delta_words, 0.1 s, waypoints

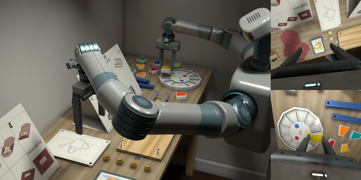R 195 982 2106, 0 100 0, -93 0 36, 53. L -144 774 1205, 0 100 0, 49 0 87, 128. Base. Camera 1052, 1 47 88, 100 -2 0

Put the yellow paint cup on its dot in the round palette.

R down 20 tipaway 0 close 3 L right 0 B501500501
